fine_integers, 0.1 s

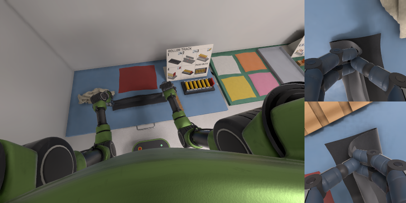R 543 -182 872, -1 0 -100, -98 19 1, 0, tips 0 -3 140, 12 5 144, -12 6 144. L 526 273 871, 0 0 -100, 97 -23 0, 0, tips 0 3 140, 12 -6 144, -12 -6 144. Base. Head -9 66. Camera 93 -8 1764, 40 -6 -91, -15 -99 0
54336,-18241,87157,19953,-24202,-51,0,0,-283,14026,1152,520,14397,-1151,591,14395,52649,27321,87126,-24587,-19544,16,0,0,260,13960,1151,-590,14357,-1152,-552,14369,0,0,0,-1493,11488

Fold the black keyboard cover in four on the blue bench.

56657,-18253,84673,19963,-24235,-13,0,0,1492,12951,1152,-1130,13553,-1151,-1076,13523,54929,27250,84619,-24600,-19555,-31,0,0,-1426,12948,1151,966,13619,-1152,1074,13542,-2,-2,-1,-1489,11487
